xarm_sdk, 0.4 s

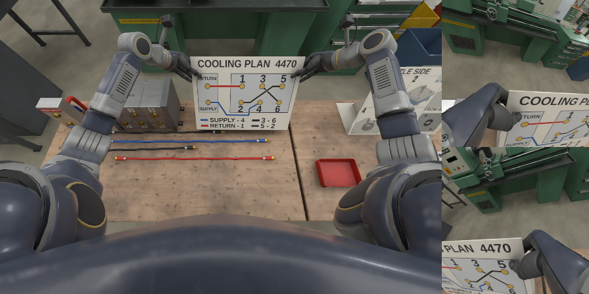R 610 -281 1106, -13 75 -65, 91 -16 -37, 0, tips 15 40 124, 18 52 124, 5 52 124, -13 52 122, -27 51 110. L 612 85 1105, -14 -75 -65, -92 -15 37, 0, tips 15 -41 124, 21 -53 125, 5 -53 125, -13 -53 122, -27 -51 110. Base. Head 0 66. Camera 96 -1 1575, 40 0 -91, 0 -100 0
right.set_servo_cartesian([609.6, -280.7, 1105.9, -150.1, -41.8, 59.2])
right.set_gripper_position(0)
right.move_thumb(14.7, 39.5, 123.7)
right.move_index(17.6, 51.8, 124.5)
right.move_middle(4.8, 51.9, 124.2)
right.move_ring(-12.8, 51.5, 122.0)
right.move_little(-27.1, 50.8, 109.6)
left.set_servo_cartesian([611.6, 85.0, 1105.0, 149.9, -41.7, -59.8])
left.set_gripper_position(0)
left.move_thumb(14.5, -41.0, 123.9)
left.move_index(20.9, -53.2, 125.3)
left.move_middle(4.6, -53.5, 124.7)
left.move_ring(-13.2, -53.4, 121.5)
left.move_little(-27.2, -51.4, 109.6)
base.move(0.0, 0.0, 0.0)
head.move(0.0, 65.9)

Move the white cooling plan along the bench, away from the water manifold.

right.set_servo_cartesian([630.4, -286.3, 1076.8, -150.5, -41.7, 59.3])
right.move_thumb(13.9, 65.6, 111.6)
right.move_index(19.5, 37.2, 117.7)
right.move_middle(5.0, 43.1, 119.2)
right.move_ring(-11.6, 45.9, 119.1)
right.move_little(-27.0, 50.8, 109.6)
left.set_servo_cartesian([630.4, 82.2, 1075.6, 150.4, -41.9, -59.1])
left.move_thumb(18.0, -66.0, 112.2)
left.move_index(19.5, -36.4, 117.4)
left.move_middle(4.5, -46.8, 121.5)
left.move_ring(-11.5, -47.1, 119.3)
left.move_little(-27.1, -51.3, 109.7)
base.move(-0.1, 0.1, 0.0)
head.move(0.0, 65.8)
